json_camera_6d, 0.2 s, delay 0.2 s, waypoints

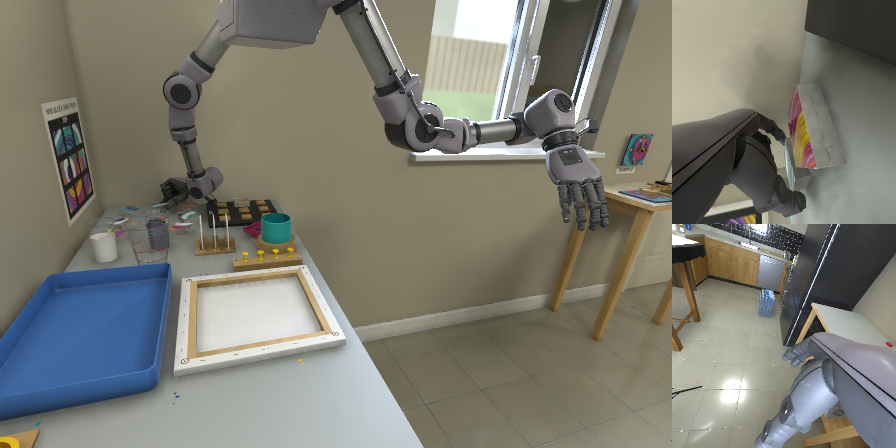R 511 -27 748, 24 89 38, -9 41 -91, 96, tips 15 -12 123, 26 105 124, 5 106 125, -16 106 122, -40 102 103. L -626 -70 1301, -78 61 -11, 46 45 -76, 45, tips 14 -6 124, 24 -87 126, 5 -44 74, -11 -40 66, -27 -38 60. Base. Camera 474, 6 -93 -37
{"right": {"position": [0.511, -0.027, 0.748], "rotation": [0.966, -0.187, -0.178, -0.089, 0.407, -0.909], "gripper": 0.096, "thumb": [0.015, -0.012, 0.123], "index": [0.026, 0.105, 0.124], "middle": [0.005, 0.106, 0.125], "ring": [-0.016, 0.106, 0.122], "little": [-0.040, 0.102, 0.103]}, "left": {"position": [-0.626, -0.070, 1.301], "rotation": [0.416, 0.649, 0.637, 0.465, 0.450, -0.762], "gripper": 0.045, "thumb": [0.014, -0.006, 0.124], "index": [0.024, -0.087, 0.126], "middle": [0.005, -0.044, 0.074], "ring": [-0.011, -0.040, 0.066], "little": [-0.027, -0.038, 0.060]}, "base": [0.000, 0.000, 0.000]}

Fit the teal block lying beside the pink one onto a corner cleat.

{"right": {"position": [0.512, -0.026, 0.748], "rotation": [0.966, -0.187, -0.178, -0.089, 0.407, -0.909], "gripper": 0.096, "thumb": [0.015, -0.012, 0.123], "index": [0.026, 0.105, 0.124], "middle": [0.005, 0.106, 0.125], "ring": [-0.016, 0.106, 0.122], "little": [-0.040, 0.102, 0.103]}, "left": {"position": [-0.627, -0.071, 1.301], "rotation": [0.426, 0.646, 0.634, 0.459, 0.449, -0.766], "gripper": 0.038, "thumb": [0.015, -0.012, 0.124], "index": [0.024, -0.081, 0.126], "middle": [0.005, -0.043, 0.073], "ring": [-0.012, -0.040, 0.065], "little": [-0.027, -0.038, 0.060]}, "base": [0.000, 0.000, 0.000]}
